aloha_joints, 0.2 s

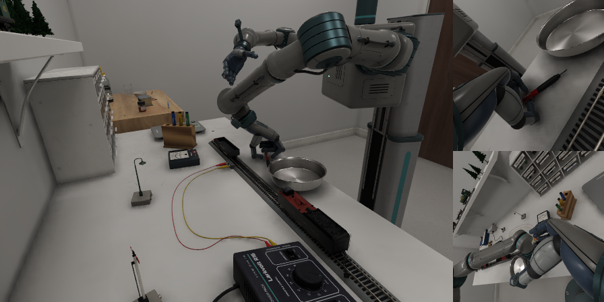R joints 115 66 72 123 123 37 -116, 455 3 282, -31 93 -20, 85 17 -50, 93, tips 15 -10 122, 21 103 119, 4 105 123, -13 105 119, -28 101 98. L joints 104 37 53 101 95 103 13, 389 149 -3, 0 0 -100, 100 -6 0, 9, tips 18 -28 104, 18 -67 105, 6 -37 87, -9 -31 78, -18 -32 70. Torso joints 703. Camera 523 945 364, 0 -92 -38, -100 3 -5
[1.823, 0.646, 0.930, 1.755, 1.653, 1.794, 0.229, 0.10, 0.018, -0.028, 0.104, 0.018, -0.067, 0.105, 0.006, -0.037, 0.087, -0.009, -0.031, 0.078, -0.018, -0.032, 0.070, 2.011, 1.146, 1.262, 2.144, 2.140, 0.638, -2.019, 1.00, 0.015, -0.010, 0.122, 0.021, 0.103, 0.119, 0.004, 0.105, 0.123, -0.013, 0.105, 0.119, -0.028, 0.101, 0.098, 0.703]

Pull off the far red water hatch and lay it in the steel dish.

[1.822, 0.646, 0.930, 1.755, 1.653, 1.794, 0.229, 0.03, 0.018, -0.033, 0.104, 0.019, -0.063, 0.105, 0.006, -0.037, 0.087, -0.009, -0.031, 0.077, -0.018, -0.032, 0.070, 2.011, 1.146, 1.262, 2.144, 2.140, 0.638, -2.019, 1.00, 0.015, -0.010, 0.122, 0.021, 0.103, 0.119, 0.004, 0.105, 0.123, -0.013, 0.105, 0.119, -0.028, 0.101, 0.098, 0.703]
